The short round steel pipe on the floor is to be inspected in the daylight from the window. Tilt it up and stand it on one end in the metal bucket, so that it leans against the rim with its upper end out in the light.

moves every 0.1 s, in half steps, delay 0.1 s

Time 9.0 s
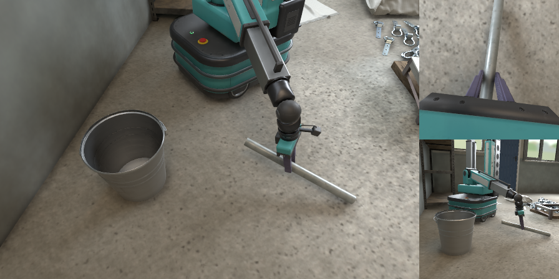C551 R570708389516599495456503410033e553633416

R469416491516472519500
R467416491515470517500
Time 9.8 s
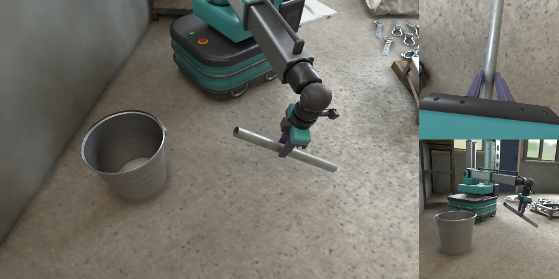C551 R555677384486598516500517401033e559607397

R455426486505464512500
R456428484505464512500
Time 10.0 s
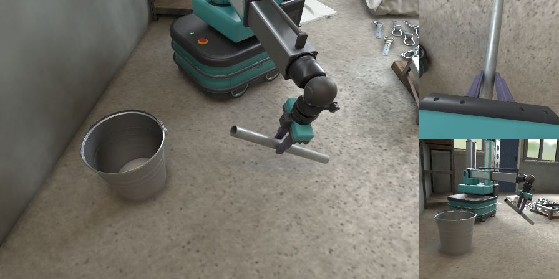C551 R550669383479596516512519403033e558601396

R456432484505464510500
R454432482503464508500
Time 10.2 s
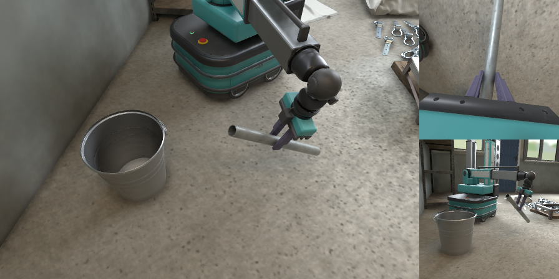C551 R545663381473595515525522406033e558596395

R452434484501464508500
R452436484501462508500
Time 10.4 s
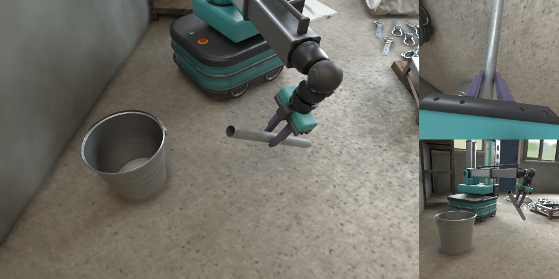C551 R540656379468594511537524410034e557591396

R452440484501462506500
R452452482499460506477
